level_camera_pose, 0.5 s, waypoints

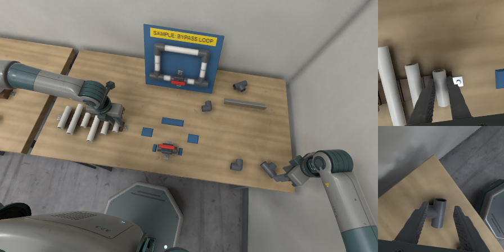R 431 734 87, 0 100 -1, -80 0 -60, 52. L -293 793 323, 0 100 0, 99 0 -13, 24. Base. Camera 819, 6 93 37, 100 -6 0
R608683272500600499420500440052 L427698331500600500599500487024 B500500500

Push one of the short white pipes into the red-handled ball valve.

R608689272500600500420500440052 L433682328500600500596500471000
